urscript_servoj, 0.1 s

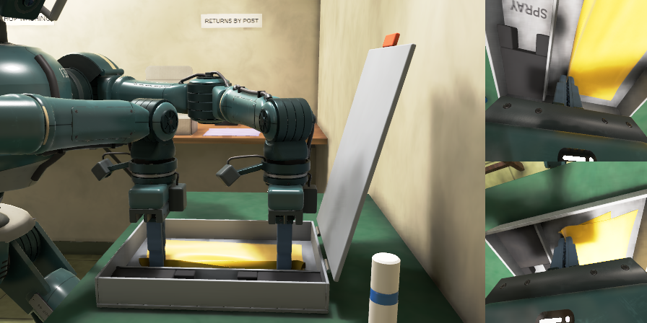R joints 92 30 -95 111 -90 85 -118, 395 -74 26, 0 0 -100, -32 95 0, 2. L joints 89 -3 -92 44 91 -88 65, 577 -16 28, 0 -1 -100, -31 95 -1, 2. Torso joints 255. Base. Camera 777 -673 314, -37 91 -20, 93 38 0
servoj([1.6067, 0.5224, -1.6621, 1.9403, -1.5727, 1.4898, -2.0531]) # right
rq_move(250) # right
servoj([1.5589, -0.0528, -1.6073, 0.7726, 1.5920, -1.5302, 1.1409]) # left
rq_move(250) # left
set_torso([0.255])
set_base([0.000, 0.000, 0.0000])

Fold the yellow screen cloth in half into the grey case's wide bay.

servoj([1.6083, 0.5240, -1.6609, 1.9412, -1.5713, 1.4911, -2.0537]) # right
rq_move(194) # right
servoj([1.5579, -0.0515, -1.6073, 0.7718, 1.5911, -1.5293, 1.1389]) # left
rq_move(194) # left
set_base([0.000, 0.000, 0.0001])
